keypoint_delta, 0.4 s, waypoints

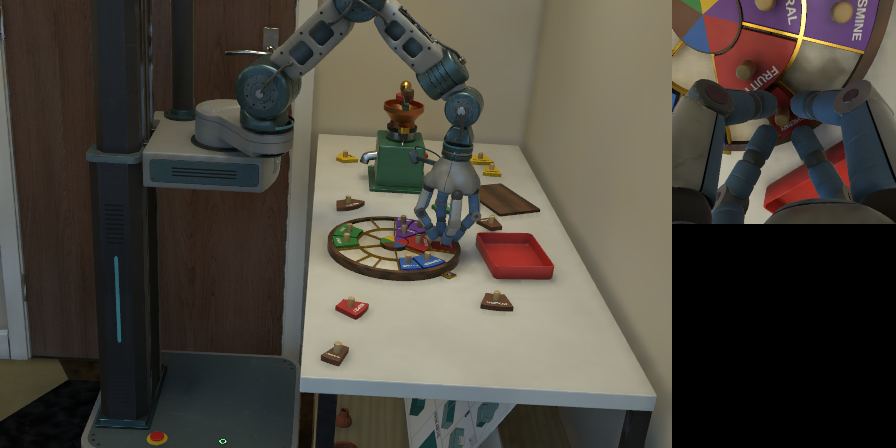R 264 736 1675, -4 100 -4, 99 5 12, 25, tips 0 -21 157, 21 0 158, 0 23 157, -21 0 157. Base. Camera 783, 2 40 92, 100 -6 0

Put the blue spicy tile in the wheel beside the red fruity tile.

R550472627508501502498499504t500499500i500500500m500498500r499500500
